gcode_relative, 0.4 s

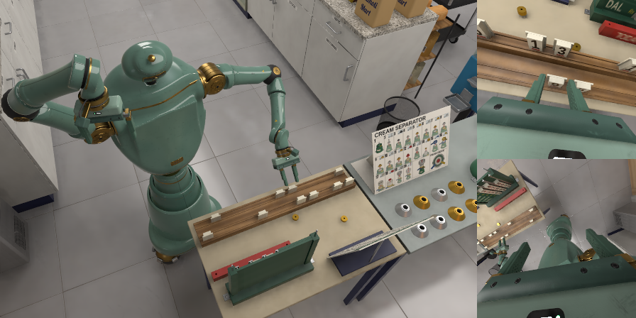R 338 -221 633, 5 -1 -100, -43 -90 -2, 110. L 461 394 65, 71 -12 -70, -18 -98 0, 43. Base. Camera 1067 -273 1364, -51 33 -79, 54 84 0

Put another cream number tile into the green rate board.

T2 G91 G1 X-1.6 Y-1.0 Z-32.4
